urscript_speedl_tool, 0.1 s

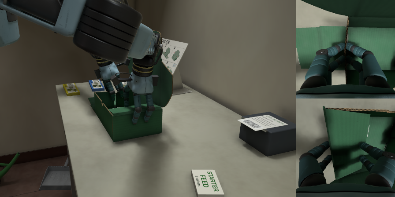R -36 316 778, -15 97 17, -37 -21 90, 65, tips 19 -43 130, 19 38 123, -19 42 123, -19 -42 126. L -119 334 982, 25 96 11, 39 0 -92, 0, tips 19 5 130, 19 -7 130, -19 -7 129, -19 7 129. Base. Camera 391, 0 33 94, 100 -1 0

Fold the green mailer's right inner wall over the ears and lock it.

speedl(in_tool([-0.002, -0.016, 0.052, 0.13, 0.01, 0.01]), a=5) # right
rq_move(118) # right
set_thumb([0.000, 0.000, 0.000]) # right
set_index([0.000, -0.025, -0.017]) # right
set_middle([0.000, -0.025, -0.016]) # right
set_ring([0.000, 0.000, 0.000]) # right
speedl(in_tool([0.000, 0.000, 0.000, 0.00, 0.00, 0.00]), a=5) # left
rq_move(254) # left
set_thumb([0.000, 0.000, 0.000]) # left
set_index([0.000, 0.000, 0.000]) # left
set_middle([0.000, 0.000, 0.000]) # left
set_ring([0.000, 0.000, 0.000]) # left
set_base([0.000, 0.000, 0.00])
